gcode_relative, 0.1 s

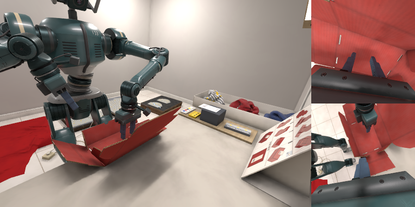R 369 -152 1010, 5 42 -91, 99 -11 1, 0. L 432 30 848, -3 -4 -100, 14 -99 4, 43. Base. Camera 889 -302 1223, -63 69 -37, 72 69 7

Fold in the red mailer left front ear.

T1 G91 G1 X5.8 Y14.0 Z0.1 A-1.9 B0.1 C0.9 S26.0
T2 G91 G1 X-1.4 Y2.2 Z9.1 A-0.6 B0.2 C1.8 S30.2
